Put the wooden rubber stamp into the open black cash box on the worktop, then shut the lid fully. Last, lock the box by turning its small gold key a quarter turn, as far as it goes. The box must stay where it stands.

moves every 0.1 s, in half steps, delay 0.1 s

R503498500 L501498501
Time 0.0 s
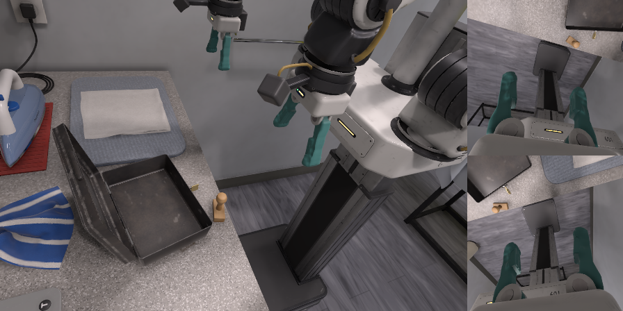C542 R504569405500600500464500593072e562475437 L535563333500600500464500593072e600474357

L498510507500494500500
L494530514500486500496
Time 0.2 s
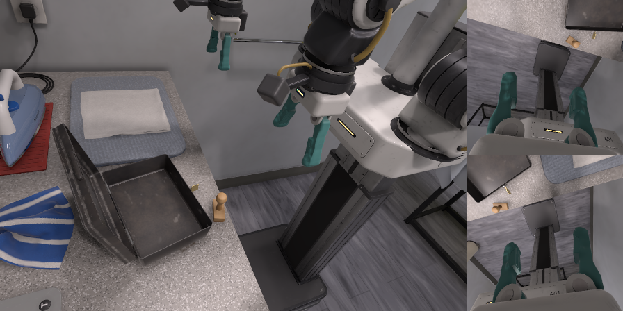C542 R504569405500600500464500593072e562475437 L535564334500600500462500593072e600474357

L488556525500476500500
L478578535500466500495
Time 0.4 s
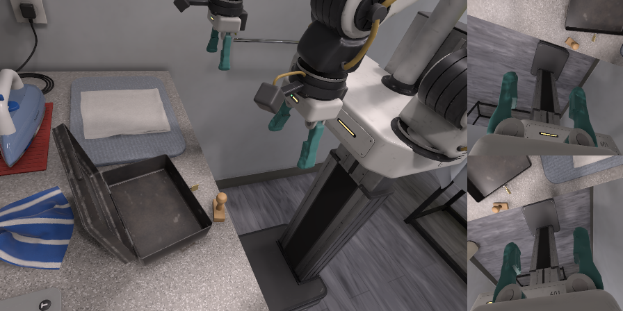C542 R504569405500600500464500593072e562475437 L534569336501600500455500589068e596474356

L474592542499458501500
L474598545500456503497
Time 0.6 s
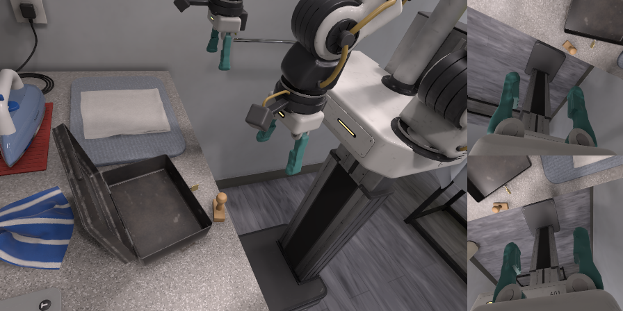C542 R504569405500600500464500593072e562475437 L531579340501600500443501582065e588476354

L474598545500456503500
R503498503 L474598545500454503497
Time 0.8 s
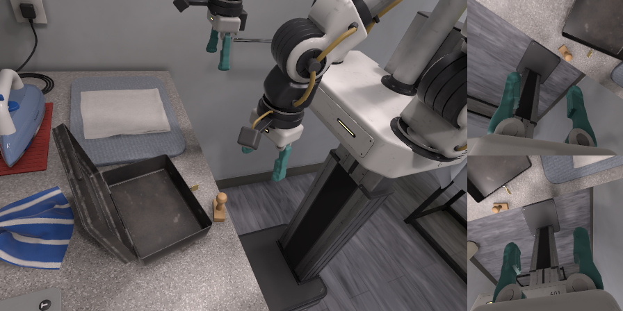C542 R504569405500600500464500593072e562475437 L528590344501600500431501572062e580480353

L474596545500454503500
L474598545500454503500
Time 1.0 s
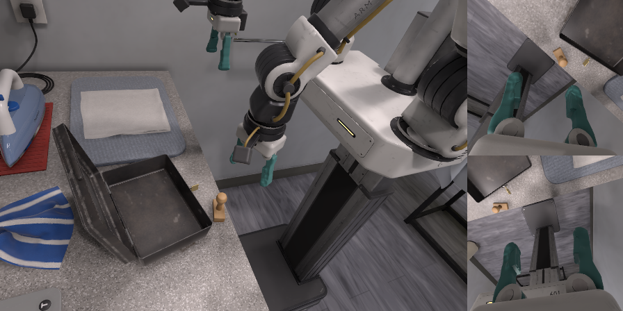C542 R504569405500600500464500593072e562475437 L525600349501600500420501560059e570484354

L474594542500456503500
L475590540500460503497
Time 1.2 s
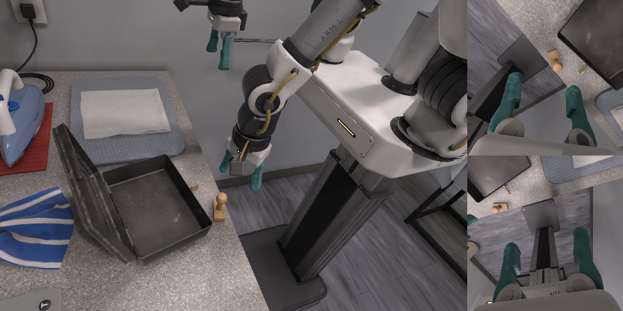C542 R504569405500600500464500593072e563475437 L522610353501600500412501547059e562491356

L479574533500466503500
L487550524500476503500
